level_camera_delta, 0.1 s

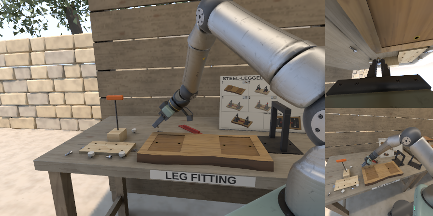R -41 280 901, -66 71 25, -36 0 -93, 12. Camera 355, -1 22 98, 100 4 0

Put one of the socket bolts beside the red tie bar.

R554511523500502500489
